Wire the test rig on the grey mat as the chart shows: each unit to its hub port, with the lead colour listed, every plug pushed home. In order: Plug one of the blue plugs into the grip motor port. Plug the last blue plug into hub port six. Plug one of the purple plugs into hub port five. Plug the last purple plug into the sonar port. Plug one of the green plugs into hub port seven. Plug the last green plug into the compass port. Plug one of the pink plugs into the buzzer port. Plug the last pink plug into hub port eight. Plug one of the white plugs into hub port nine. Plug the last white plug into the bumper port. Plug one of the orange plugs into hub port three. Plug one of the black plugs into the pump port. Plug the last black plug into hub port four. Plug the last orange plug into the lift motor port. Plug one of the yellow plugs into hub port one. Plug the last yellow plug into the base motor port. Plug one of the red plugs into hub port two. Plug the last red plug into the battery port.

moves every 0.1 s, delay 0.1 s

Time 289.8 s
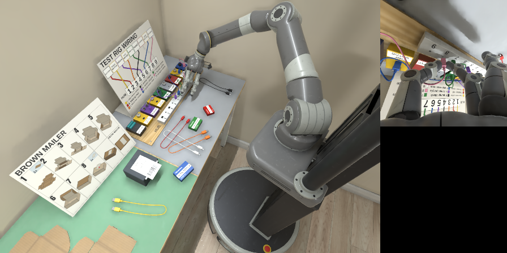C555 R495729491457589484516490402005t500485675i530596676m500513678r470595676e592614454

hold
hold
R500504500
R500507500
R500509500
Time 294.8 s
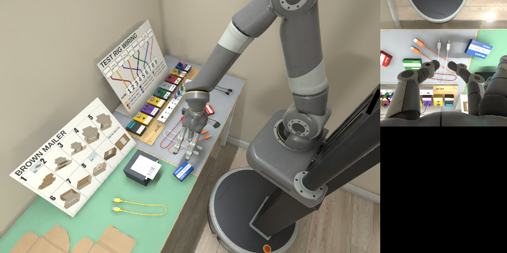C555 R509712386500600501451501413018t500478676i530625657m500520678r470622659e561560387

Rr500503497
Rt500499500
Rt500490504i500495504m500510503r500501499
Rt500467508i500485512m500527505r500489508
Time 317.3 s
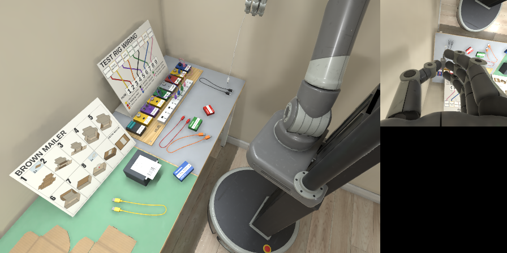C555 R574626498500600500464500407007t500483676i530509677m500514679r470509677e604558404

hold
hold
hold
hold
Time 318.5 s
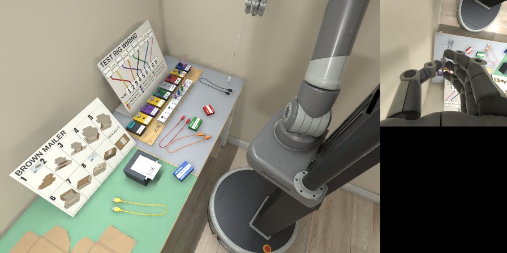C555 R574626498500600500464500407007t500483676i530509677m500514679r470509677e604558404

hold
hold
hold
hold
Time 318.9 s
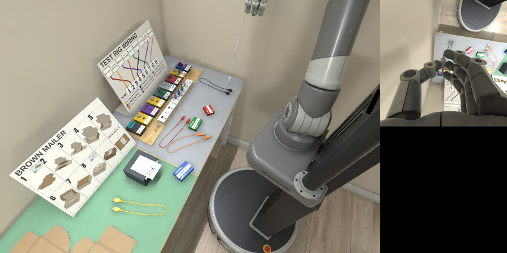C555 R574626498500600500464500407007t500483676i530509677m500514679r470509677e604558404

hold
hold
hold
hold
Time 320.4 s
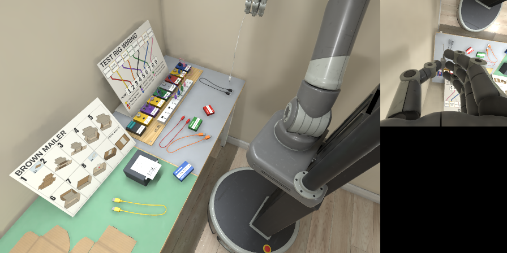C555 R575629498500600500464500407007t500483676i530509677m500514679r470509677e605558404

R489524507499499500500
R483526509
R480527510
R479527510
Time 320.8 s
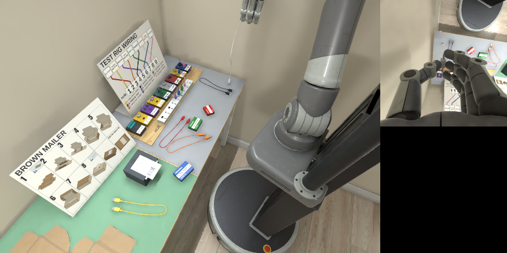C555 R569640502500600499465499406007t500483676i530509677m500514679r470509677e603562411

R478527510
R476528509501500500500
R473529508
R469529507
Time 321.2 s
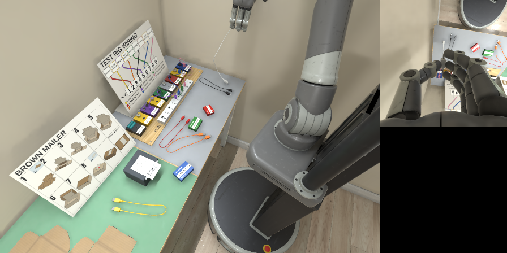C555 R559652506500600499465499406007t500483676i530509677m500514679r470509677e600567419

R465530506
R462531502501499500500
R461532497501498500500
R464534489
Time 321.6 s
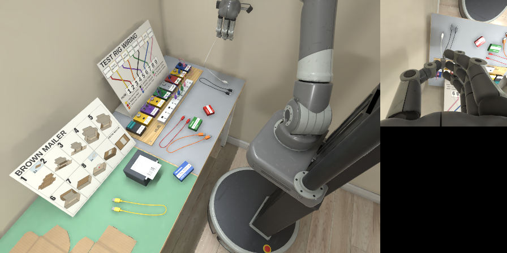C555 R543666507501600499466499406007t500483676i530509677m500514679r470509677e593574427

R468536482501498501500
R473537475501497501500e494504503
R478538470e496502502
R486538467500498500500
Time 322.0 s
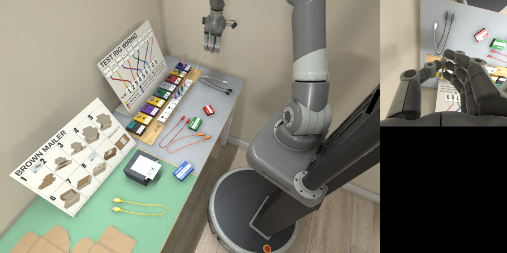C555 R531680500500600500469500405007t500483676i530509677m500514679r470509677e589576429

R493537465500497500500
R501537463500497501500
R508537463500497501500
R519535468500497501500
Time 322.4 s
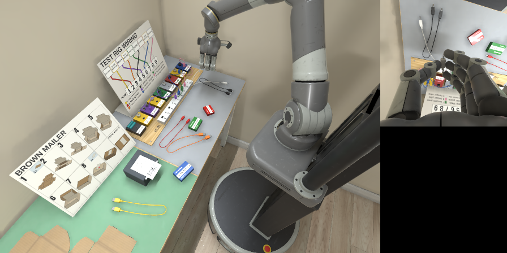C555 R528700482500600500473500404007t500483676i530509677m500514679r470509677e588575428

R530533474
R539529482500499500500
R544526487
R545525489
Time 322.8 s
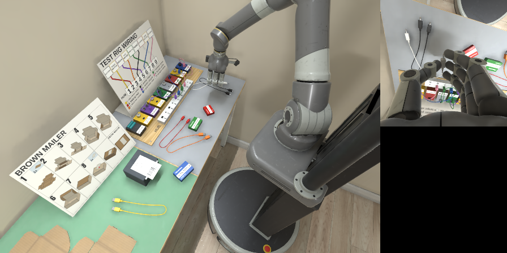C555 R542714472500600500475500403007t500483676i530509677m500514679r470509677e594573427

R543526489499499500500
R533531492
R520535496
R508534498
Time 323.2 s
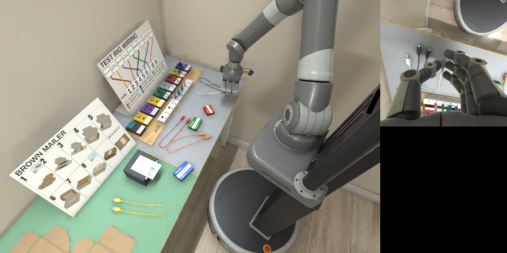C555 R559727469500600499476499403007t500483676i530509677m500514679r470509677e599578431

R502529499
R501522499
R500515500
R500507500
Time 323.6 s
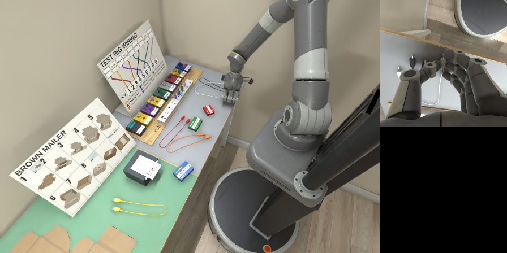C555 R560739468500600499476499403007t500483676i530509677m500514679r470509677e596584437

hold
hold
hold
R500500500
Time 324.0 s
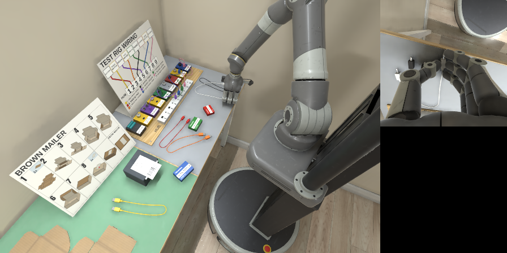C555 R560740468500600499476499403007t500483676i530509677m500513679r470509677e595584437

hold
hold
hold
R500500500
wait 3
Rt500503499m500494498
Rt500501500m500498499
Rt500499500i500501500m500501500r500501500
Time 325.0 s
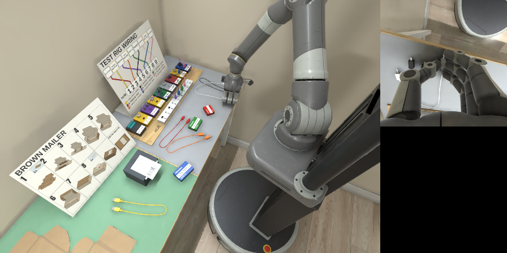C555 R560740468500600499476499403008t500483676i530509677m500514679r470509677e596584437

Rt500498500i500503500m500502500r500503500
Rt500497500i500504500m500503500r500504500
Rt500496500i500505500m500504500r500505500
Rt500494500i500509501m500506500r500509501
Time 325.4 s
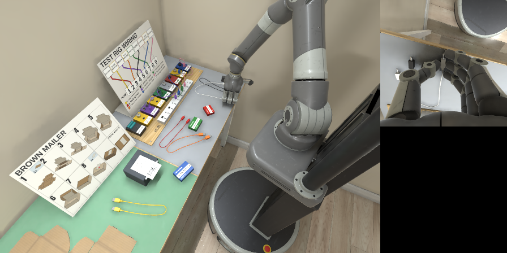C555 R560740468500600499476499403012t500480676i530512677m500516679r470512677e595584437

Rt500494500m500504500
Rt500495499m500502499
Rt500498499
Rt500501500i500501500r500501500
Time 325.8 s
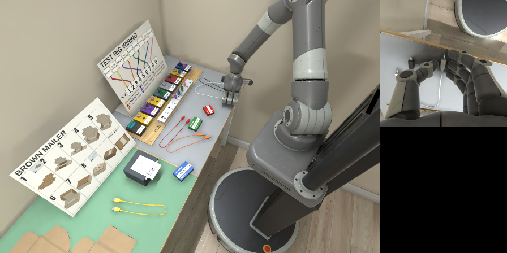C555 R560740468500600499476499403022t500474676i530520678m500520678r470519678e595584437

Rt500503500r500501500
hold
hold
hold
R500489500
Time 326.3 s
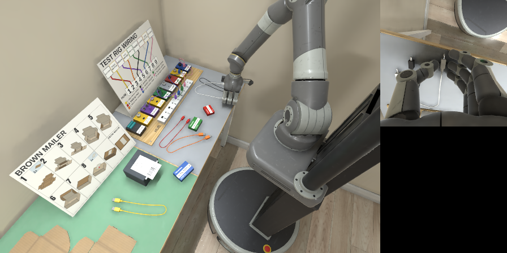C555 R560740468500600499476499403020t500477676i530520678m500520678r470520678e595584437

R500478499
R499469499
R500467500
R500470500
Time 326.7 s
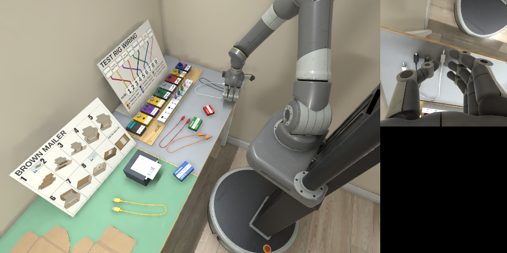C555 R560727468500600500476500403020t500477676i530520678m500520678r470520678e599576430

R500477500
R500488500
R499497500
hold
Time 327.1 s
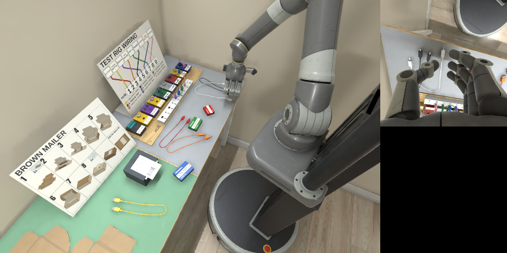C555 R560721468500600500476500403020t500477676i530520678m500520678r470520678e601573426

R500500500
Ri500501500m500501500r500501500
Rt500490504i500515504m500510503r500515504
Rt500469508i500548505m500533507r500547505
Rt500445504i500578494m500554503r500578493
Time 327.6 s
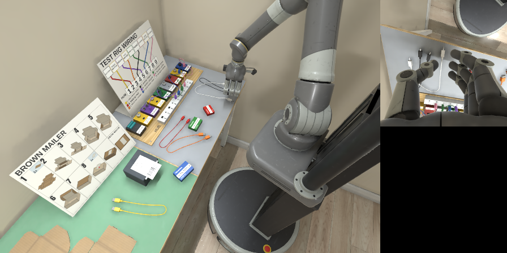C555 R560721468500600499476499403043t500467680i530539683m500533682r470539683e601573426

Rt500441497i500582477m500555497r500582477
Rt500457493i500556475m500538493r500556475
Rt500478494
Rt500490496i500511491r500511491
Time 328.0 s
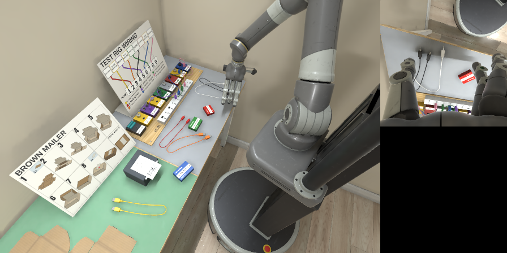C555 R560721468500600499476499403152t500411678i530620661m500588679r470620661e601573426

Rt500496498m500503499
R500501500t500502499m500497500
R499509501t500511499m500488500
R497517502501500500500
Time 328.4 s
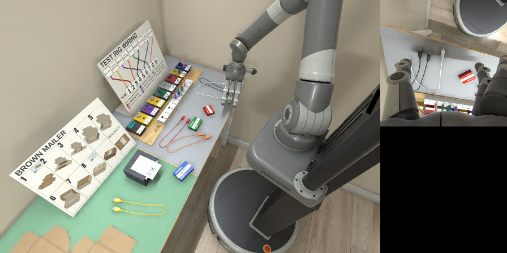C555 R560723468500600499476499403148t500413677i530624657m500584679r470624657e601574427

R496519503t500509499m500490499
R497516503t500508499m500490499
R499509501t500507500m500489500
Rt500507500m500488500
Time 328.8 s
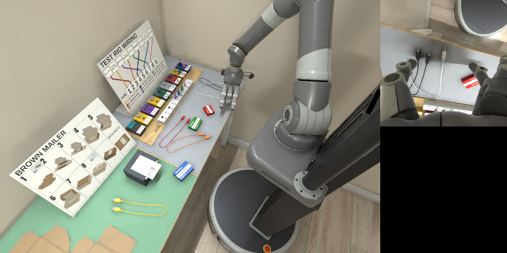C555 R558729469500600500476500403122t500424676i530625657m500570678r470625657e598578432

R500500499t500507500m500488500
Rt500507500m500488500
Rt500508499m500488500
Rt500508499m500488500
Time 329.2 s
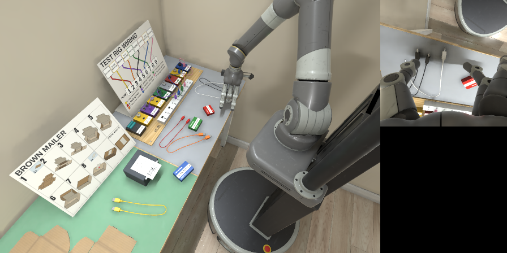C555 R558730469500600500476500403099t500432676i530625657m500555678r470625657e598578432

Rt500509500m500488500
Rt500509500m500488500
Rt500510500m500488500
Rt500510500m500488500
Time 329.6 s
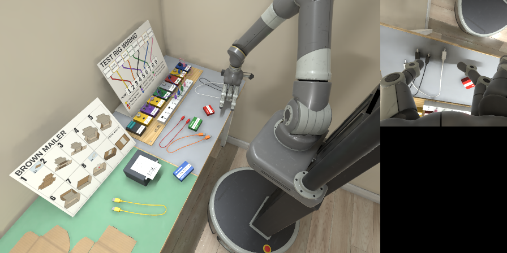C555 R558729469500600500476500403075t500442676i530625657m500540678r470625657e598578432

Rt500510500m500488500
Rt500511500m500488500
Rt500512500m500488500
Rt500512500m500495500
